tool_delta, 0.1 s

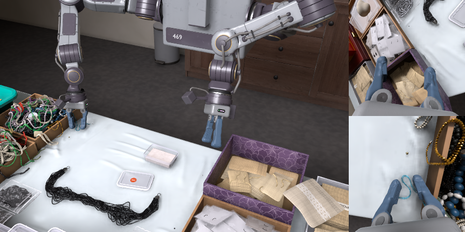R -348 698 973, -3 95 -30, -99 0 11, 23. L 88 535 674, -17 84 -52, -18 49 85, 72. Base. Camera 714, -1 56 83, 100 1 0

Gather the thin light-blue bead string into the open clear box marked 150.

R500499504500501500495 L500499500 B500500500
